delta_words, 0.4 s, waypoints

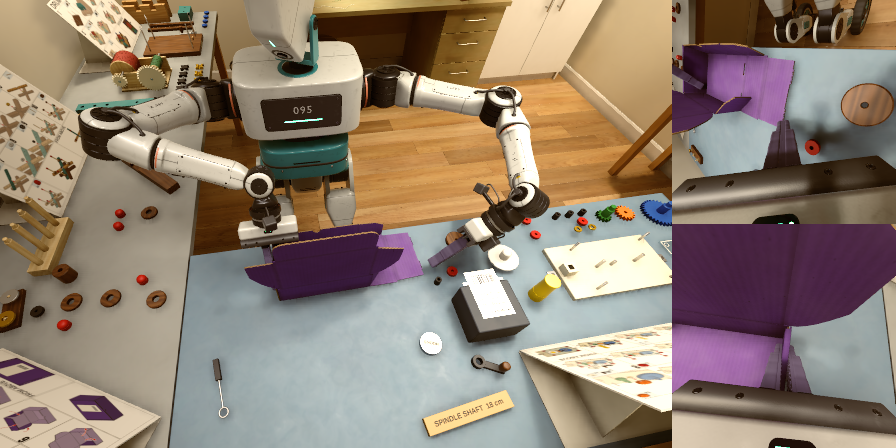R -135 734 356, 9 87 -49, -98 0 -18, 9. L 260 731 417, -58 81 -11, 69 55 47, 0. Base. Camera 771, 1 81 59, 100 -1 0

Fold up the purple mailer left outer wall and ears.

R tipaway 0 close 9 L left 30 up 30 away 20 tipaway 12 ccw 18 tipleft 4 open 40 B500500500
